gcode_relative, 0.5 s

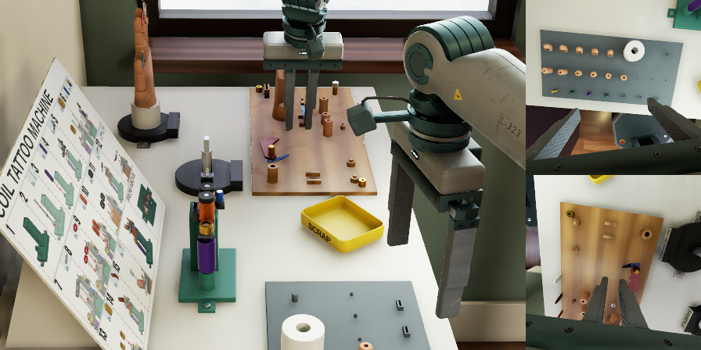R 493 -389 76, -3 -15 -99, 97 -23 0, 21. L 527 195 178, 0 0 -100, 0 -100 0, 128. Base. Camera 914 925 767, -23 -83 -50, -97 25 1

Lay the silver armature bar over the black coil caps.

T1 G91 G1 X-36.7 Y-80.8 Z-15.2 A-1.0 B-0.2 C0.1 S21.2
T2 G91 G1 X-0.1 Y-0.3 Z0.1
